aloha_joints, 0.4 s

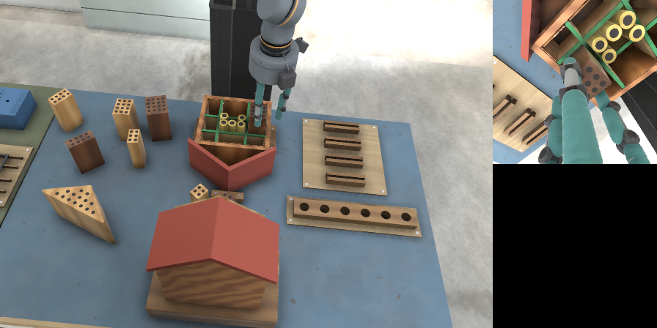R joints 28 -55 42 112 -8 31 18, 513 83 954, -1 0 -100, -1 -100 0, 49. Torso joints 874. Base. Camera 1177 45 1666, -58 0 -81, -8 100 6
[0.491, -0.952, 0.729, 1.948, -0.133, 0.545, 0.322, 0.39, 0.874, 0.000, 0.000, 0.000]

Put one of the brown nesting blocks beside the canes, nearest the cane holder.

[0.499, -0.961, 0.833, 1.941, -0.100, 0.428, 0.352, 0.31, 0.874, 0.000, 0.000, 0.000]
